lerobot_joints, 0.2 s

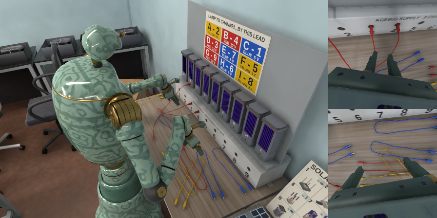R joints -1 35 -10 138 67 -122 74, 360 -273 152, 37 1 -93, 1 -100 -1, 110. L joints 31 19 -36 104 55 -99 43, 516 100 138, 45 -24 -86, -48 -88 0, 28. Torso joints 364. Base. Camera -108 -829 981, 38 68 -63, 85 -53 -6
{"right_j1.pos": -0.8, "right_j2.pos": 35.0, "right_j3.pos": -10.1, "right_j4.pos": 137.6, "right_j5.pos": 67.4, "right_j6.pos": -122.3, "right_j7.pos": 74.0, "right_grip.pos": 100, "left_j1.pos": 31.5, "left_j2.pos": 18.5, "left_j3.pos": -36.4, "left_j4.pos": 103.6, "left_j5.pos": 55.2, "left_j6.pos": -98.9, "left_j7.pos": 42.5, "left_grip.pos": 25, "t1.pos": 364.0, "forward.pos": 0.0, "left.pos": 0.0, "turn_left.pos": 0.0}

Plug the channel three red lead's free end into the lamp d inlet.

{"right_j1.pos": -0.8, "right_j2.pos": 35.0, "right_j3.pos": -10.1, "right_j4.pos": 137.6, "right_j5.pos": 67.4, "right_j6.pos": -122.4, "right_j7.pos": 74.1, "right_grip.pos": 100, "left_j1.pos": 29.7, "left_j2.pos": 24.4, "left_j3.pos": -37.7, "left_j4.pos": 112.2, "left_j5.pos": 67.1, "left_j6.pos": -99.8, "left_j7.pos": 30.8, "left_grip.pos": 25, "t1.pos": 364.0, "forward.pos": -0.1, "left.pos": 0.0, "turn_left.pos": 0.0}
